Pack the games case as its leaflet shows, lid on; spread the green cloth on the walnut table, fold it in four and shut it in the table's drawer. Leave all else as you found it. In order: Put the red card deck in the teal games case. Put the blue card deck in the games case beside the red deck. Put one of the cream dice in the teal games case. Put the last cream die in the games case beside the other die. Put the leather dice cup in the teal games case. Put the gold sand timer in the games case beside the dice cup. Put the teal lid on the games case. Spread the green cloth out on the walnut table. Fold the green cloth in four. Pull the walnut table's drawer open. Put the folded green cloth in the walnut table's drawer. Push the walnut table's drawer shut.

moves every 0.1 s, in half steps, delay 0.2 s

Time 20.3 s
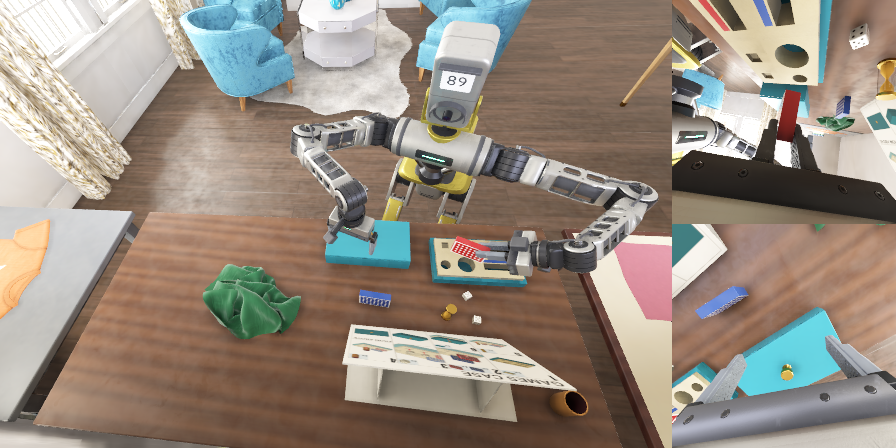C555 R503686361500600500409500542110e468643427 L591684356424552538455500410019e686663378

B500500572
B500500567
B500500560
B500500552
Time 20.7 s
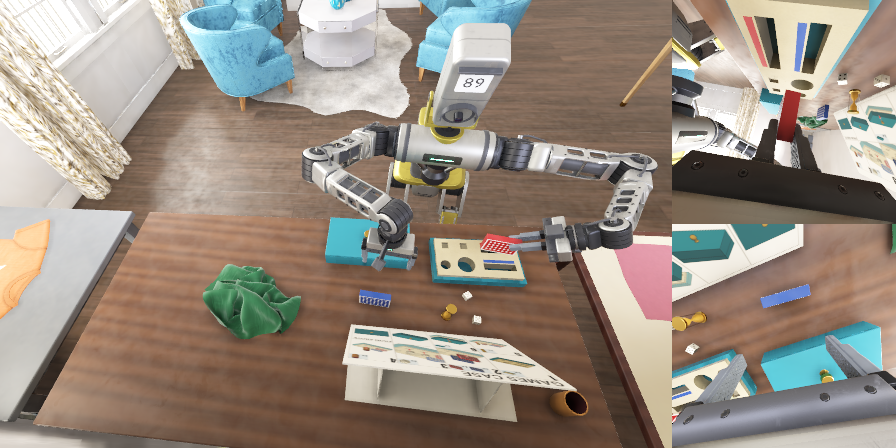C555 R527686346500600500402500520110e478643402 L613685361417552520477500403019e701663404

B500500544
R498500499 L498500499 B500500535
B500500524
B500500513
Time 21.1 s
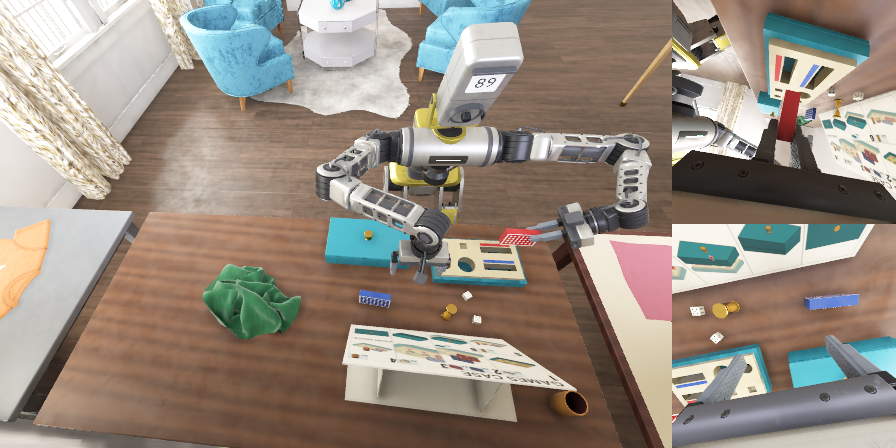C555 R544686339500600500400500505110e488643386 L627685367415552507492500400019e707663425

R497500501 L498500499
hold
hold
hold
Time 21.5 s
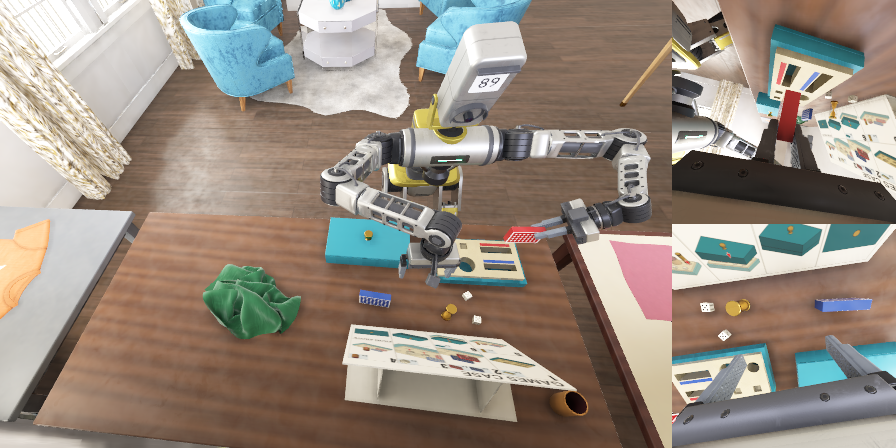C555 R548686338500600500400500502110e491643382 L630685369415552504495500400019e709663431

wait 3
L493504501
L484512501500502500500
L470522503
L458528504500504500500
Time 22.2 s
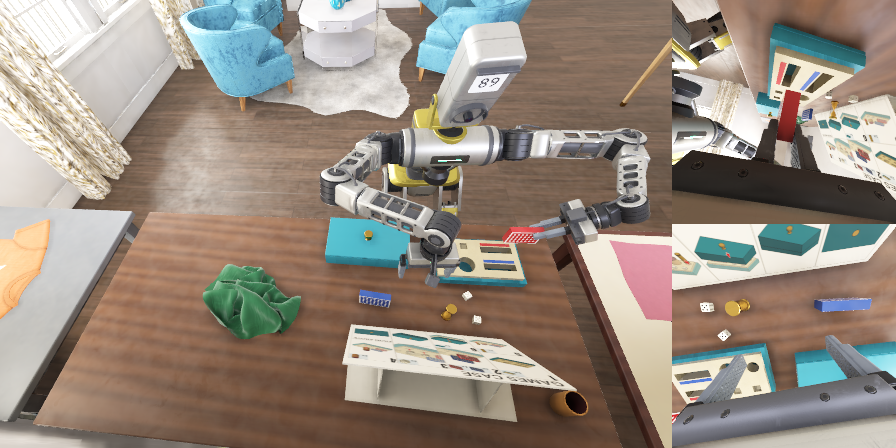C555 R548686338500600500400500502110e491643382 L629685369415552504495500400019e709663430

L458532504
L465534503500502500500
L479534501500502500500
L491532500
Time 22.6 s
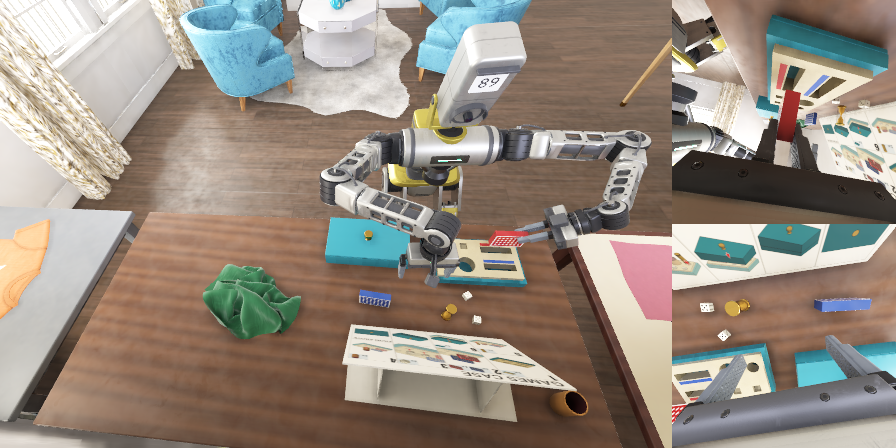C555 R548686338500600500400500502110e491643382 L620692369415553507493500400019e708661426

L498522499
L502512501
L502506501
L500502500
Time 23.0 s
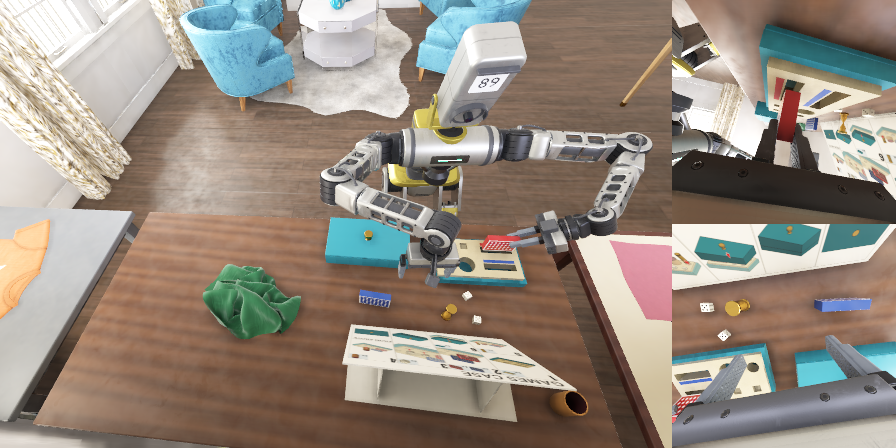C555 R548686338500600500400500502110e491643382 L618698370415553507492501400019e707661424

hold
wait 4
L500502500
L501506498498500499500
L501508498
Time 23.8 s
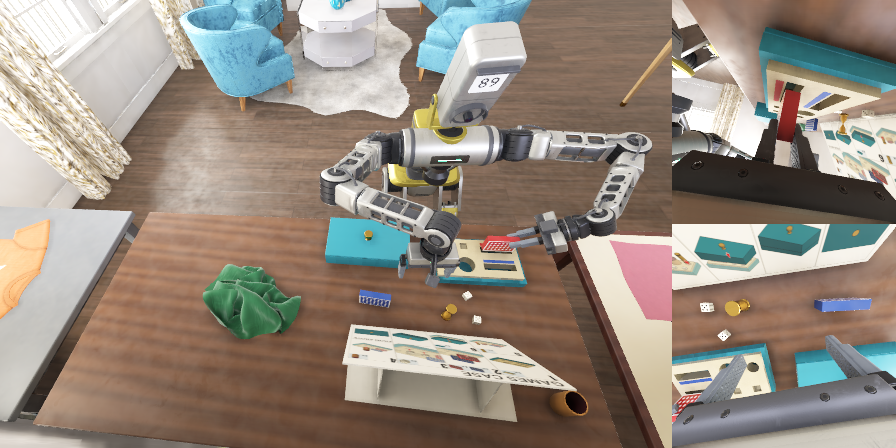C555 R548686338500600500400500502110e491643382 L618698370415553507492500400019e707661424

L500510500
L500510500499500502500
L500510500
L500510500
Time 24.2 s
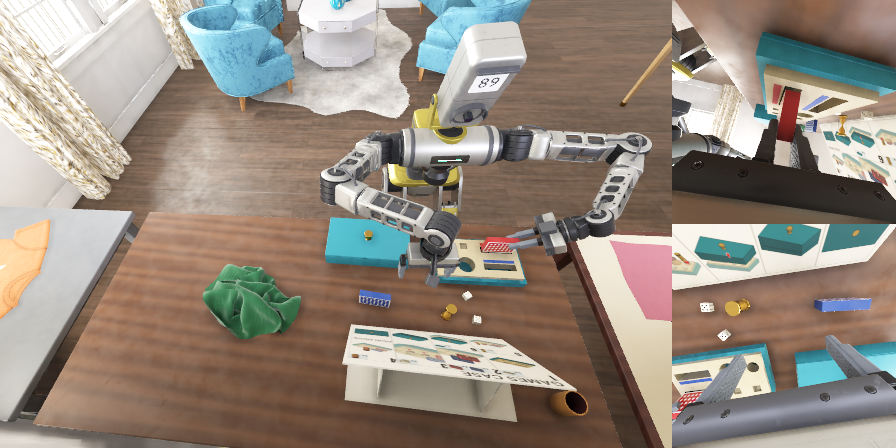C555 R548686338500600500400500502110e491643382 L618700369416553507492500400019e707662424

L500510500
L500510500
L500510500
L500510500
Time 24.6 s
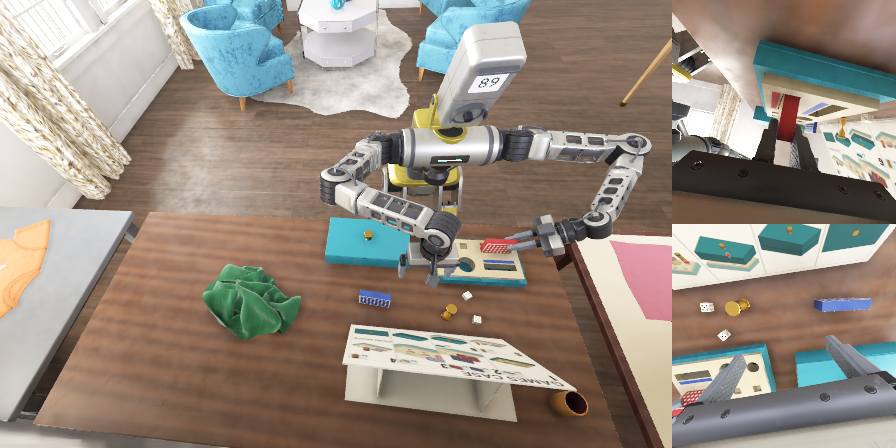C555 R548686338500600500400500502110e491643382 L618702369415553507492499400019e707662423

L500510500
L500510500
L500510500
L500510500
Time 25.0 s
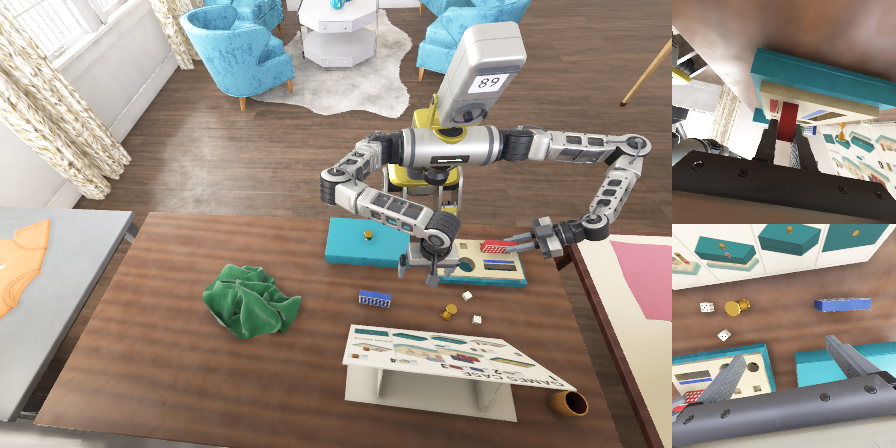C555 R548686338500600500400500502110e491643382 L618704369415553507492499400019e707663423

L500510500
L500510500
L500510500
L500508500
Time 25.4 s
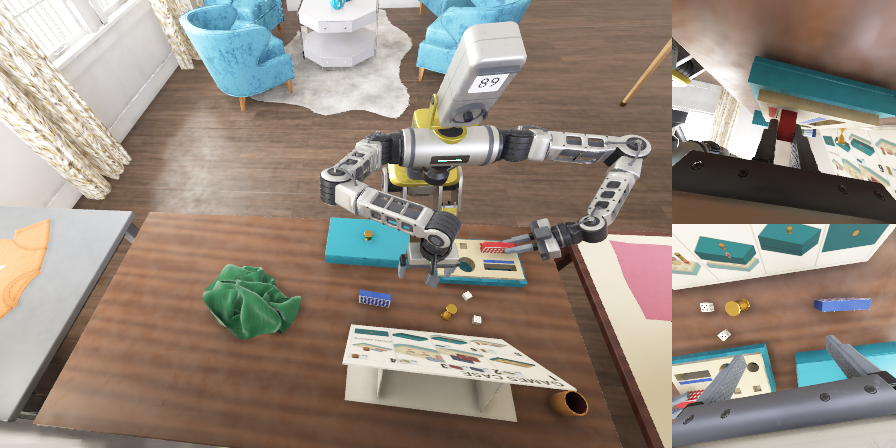C555 R548686338500600500400500502110e491643382 L618707369415553507492499400019e707663423

hold
hold
L500502500500500500510
hold
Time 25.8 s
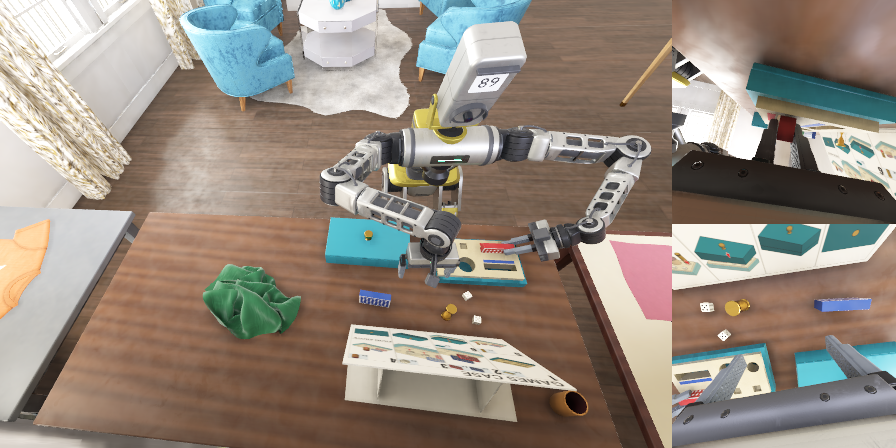C555 R548686338500600500400500502110e491643382 L618708369415553507492499400019e707663422

L500500500
hold
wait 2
R486506497500502500500 L500486500500502496500
R467514495500506500500 L502472501498506490500
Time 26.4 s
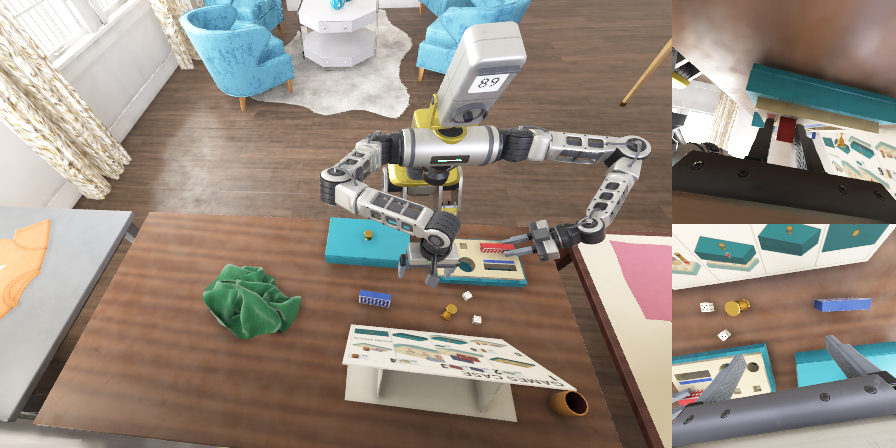C555 R548686338500600500400500502110e491643382 L618708369415553507492499400029e707663422

R441526488500510500500 L505458498495512484500
R422536486500512500500 L513450493490516479507
R414540484500514500500 L524460478481522471500
R416538485500516500500 L538476465469526464509
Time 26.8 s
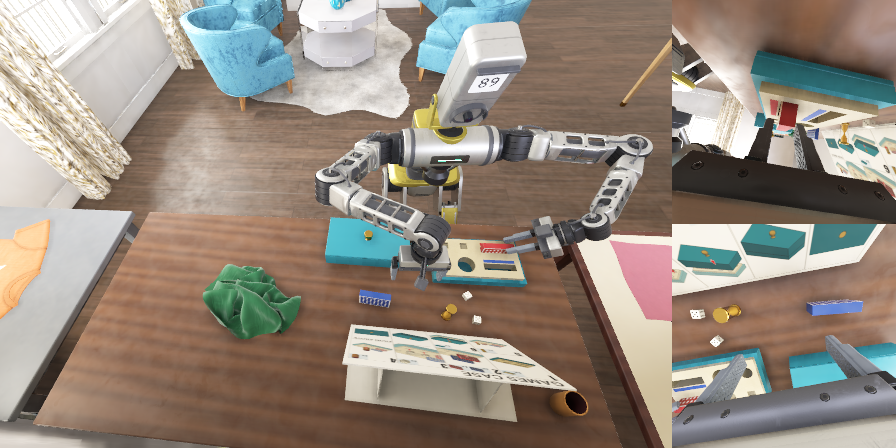C555 R541689337500600500400500506110e486645384 L619703369419558509487498401029e706661421

R427532486500514500500 L547486454461530461500
R438526489500510500500 L552490450461530458506
R459518493500506500500 L553490448459530457500
R476510495499504502500 L553490448459530457506
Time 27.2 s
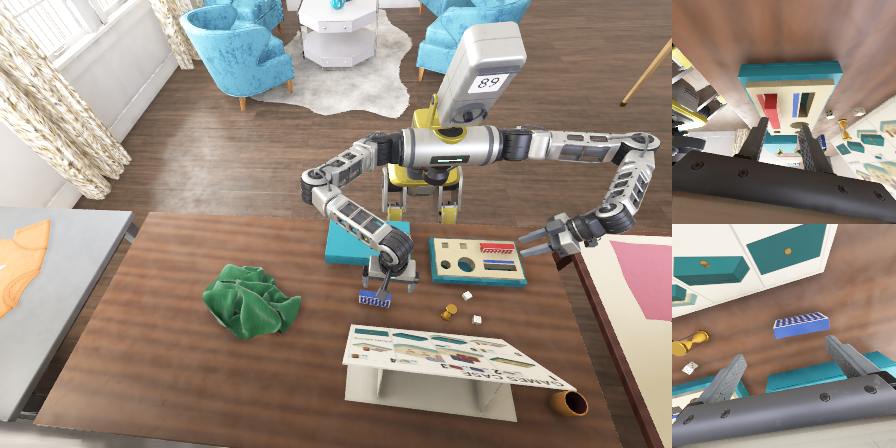C555 R523697334500600500401500517110e476651389 L626696362438578508466483407043e704654416

R490504497 L554488446458530459500e487472489
L553486444458530459507
L552486445459530457500
L550484444459530457506
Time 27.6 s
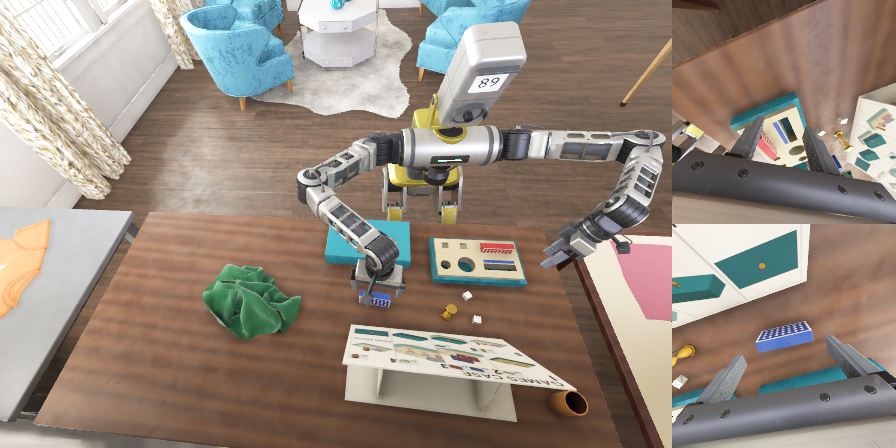C555 R516700333500600500402500520110e474652391 L638694350466593491439471426055e701648412

R500500500 L550482444459532457500
L551480443458532459506
L551480443458530459500
L547480445460528460505
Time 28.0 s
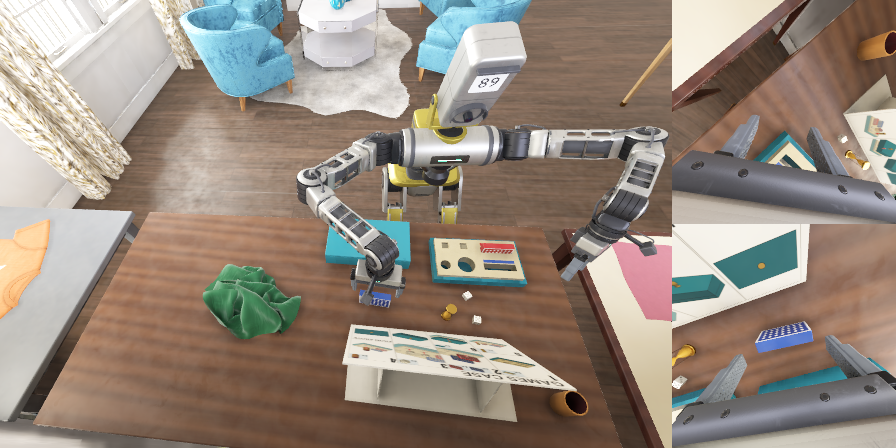C555 R516700333500600500402500520110e474652391 L649690338490594466416474453068e700646412

L542480452462526463500e508508515
L536484460469522469500e508508515
L523486471478516478500
L515492483487510487500
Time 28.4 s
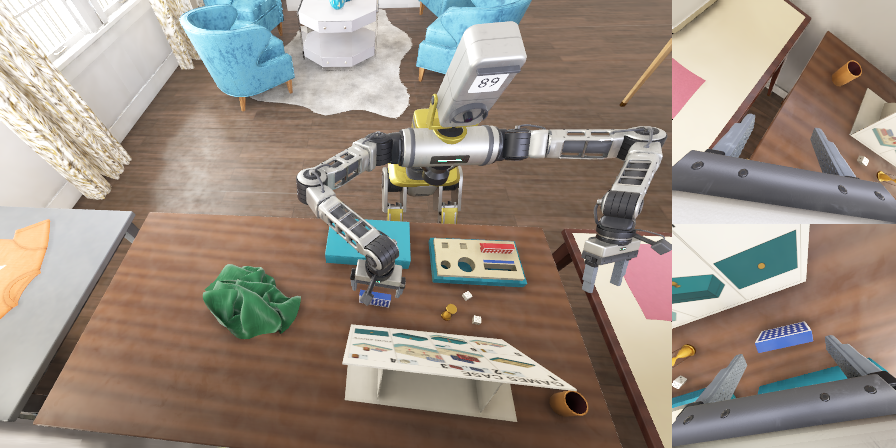C555 R516700333500600500402500520110e474652391 L659686326505579439403491479079e702648415

L506496492494504495500
hold
hold
L500500500500500500500
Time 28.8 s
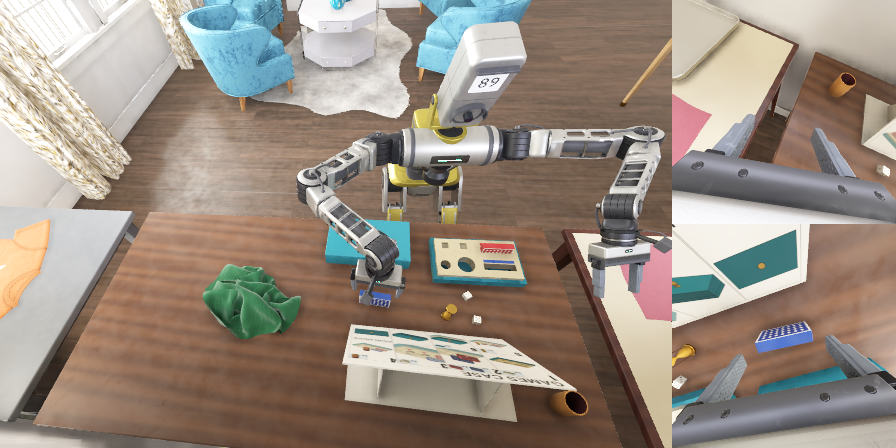C555 R516700333500600500402500520110e474652391 L663684321508571430401500488079e703649417

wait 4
R500518500
R498536499e498508499
R498542499503500499500e498510499
R499538497
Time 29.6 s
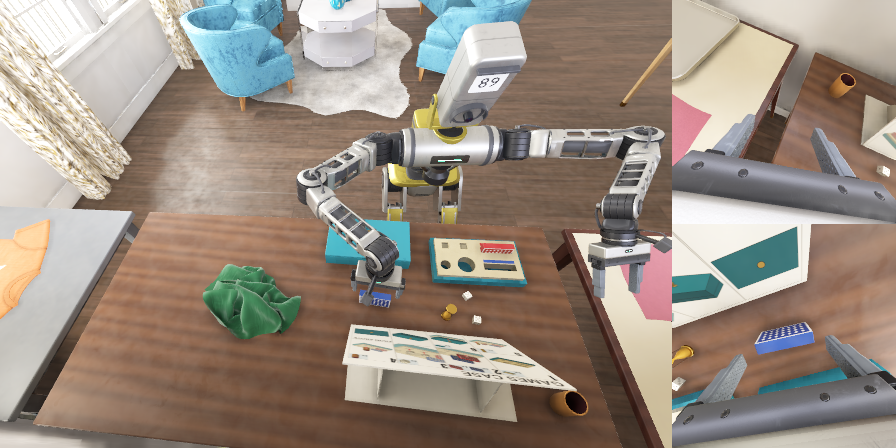C555 R516703333500600500402500520110e474653391 L663684321508571430401500488079e703649416

R501534498
R500526500
R500516500
R500510500
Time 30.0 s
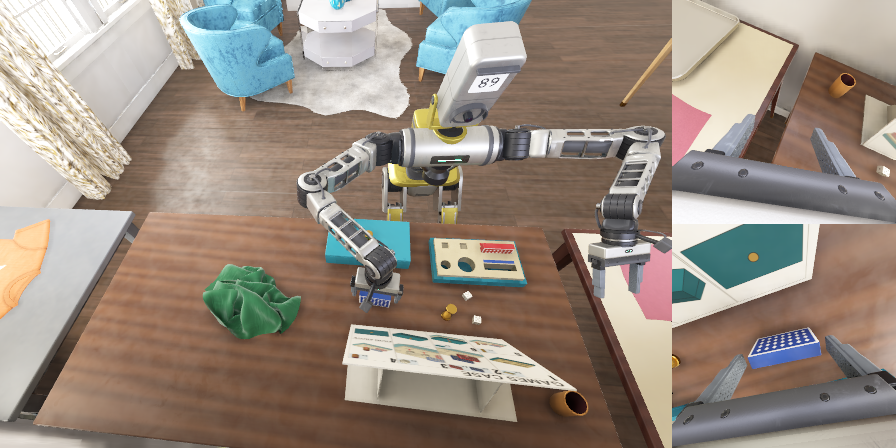C555 R516710333500600501402500520110e474656391 L662684321508571430401500488079e703649416

R500506500
hold
hold
hold
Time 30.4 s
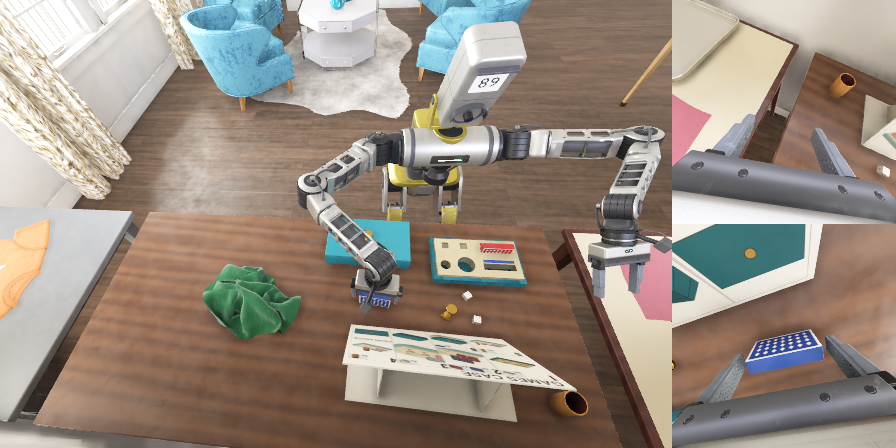C555 R516713333500600501402500520110e473657391 L663684321508571430401500488079e703649416

R500498500500500500477
hold
hold
hold
hold
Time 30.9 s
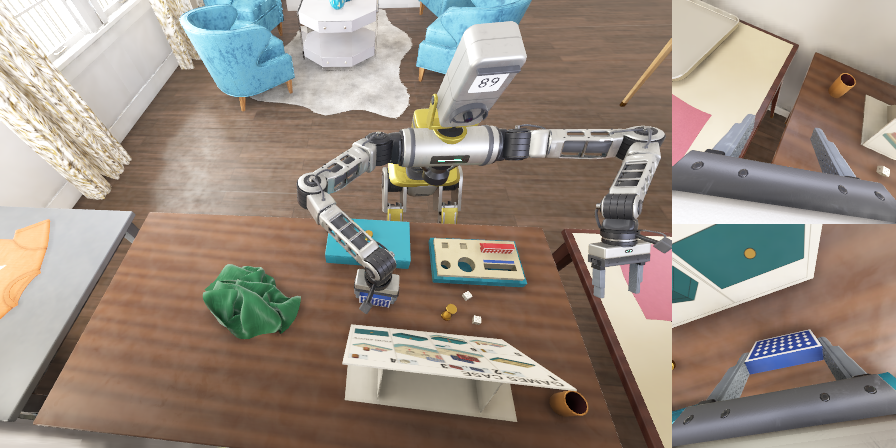C555 R516712333500600501402500520091e473657391 L663684321508571430401500488079e703649416

hold
R500486500
R502472501
R510456503
R524448505500498500500
R555458514
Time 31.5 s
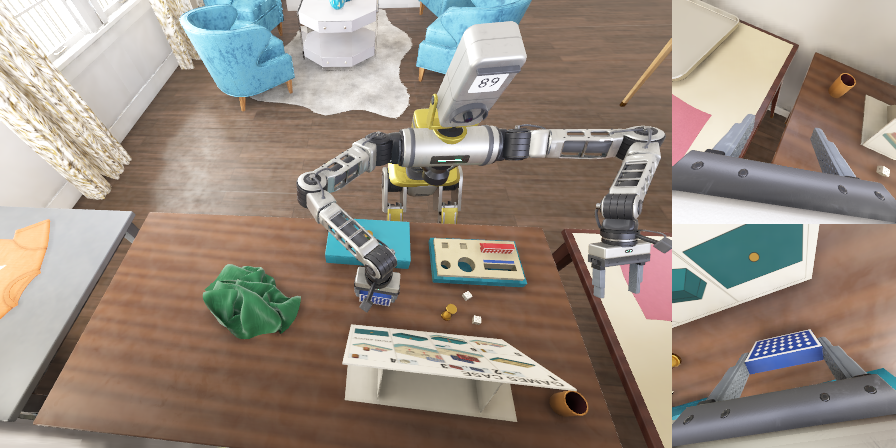C555 R516708333500600501402500520091e473656391 L662684321508571430401500488079e703649416

R589476524500496500500
R603486527e549478469
R607488527500496500500
R609488528500496500500
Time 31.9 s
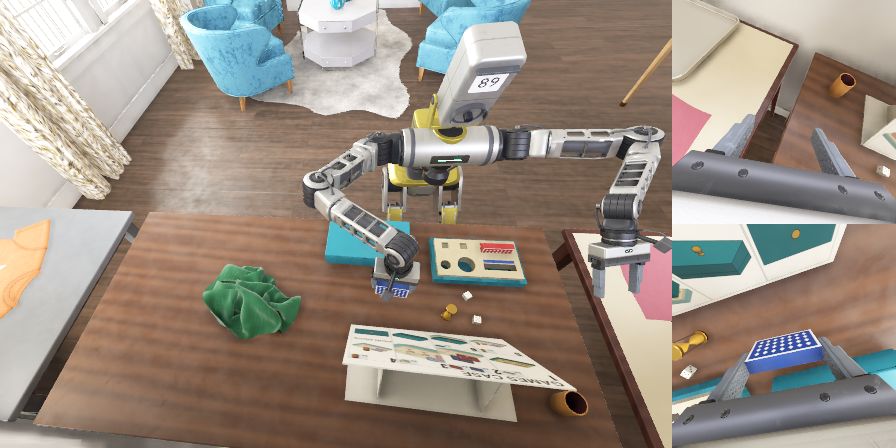C555 R531701336500600501402500518091e478652387 L663684321508571430401500488079e703649416

R607488527498496499500
R607488527
R607488527500496500500
R607488527e582482478
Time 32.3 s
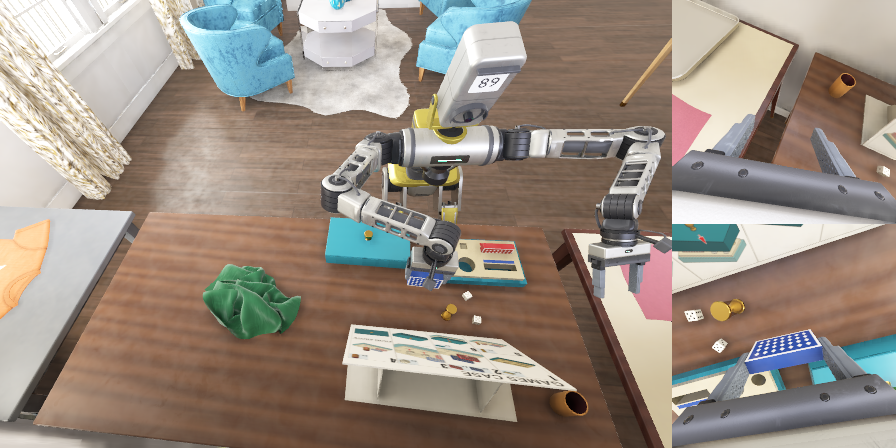C555 R555698342500600500401500515091e491648380 L663684321508571430401500488079e703649416

R606488528501496498500e586480485
R606488528
R607488527498496499500
R607488527498496499500
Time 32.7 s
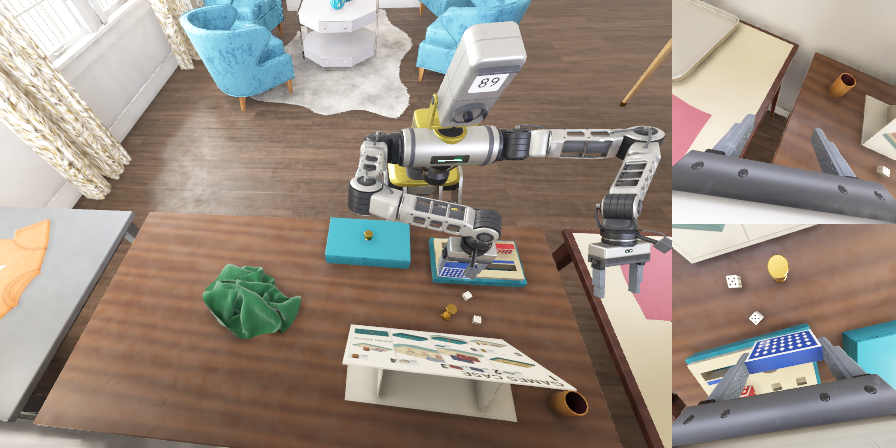C555 R578696347500600501401500513091e509644375 L662684321508571430401500488079e703649416

R607488527
R601492526500496500500
R587500523
R555518514
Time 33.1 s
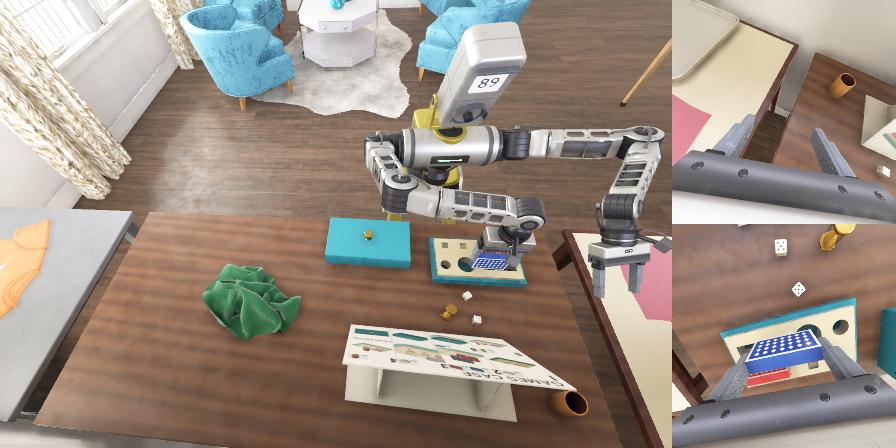C555 R602693353500600500401500511091e531643374 L663684321508571430401500488079e703649416

R524532505
R506530501
R500520500
R500510500500498500500
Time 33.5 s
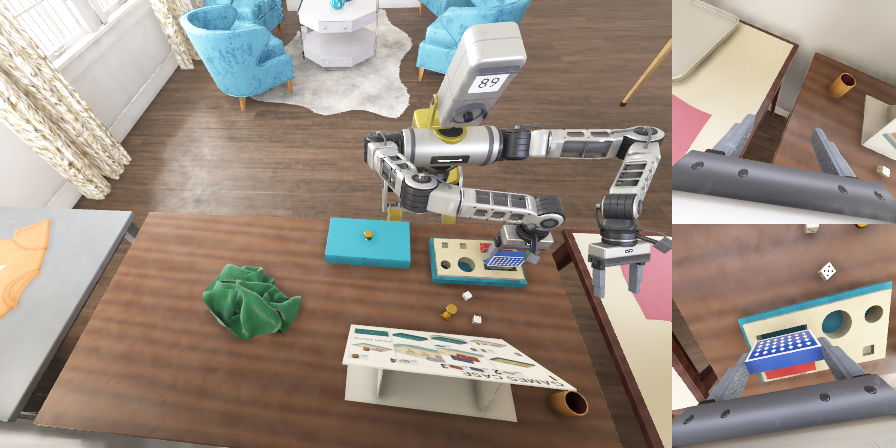C555 R612698355500600500400500509091e543645376 L662684321508571430401500488079e703649416

hold
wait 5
R500500500
R501504498
R502510496
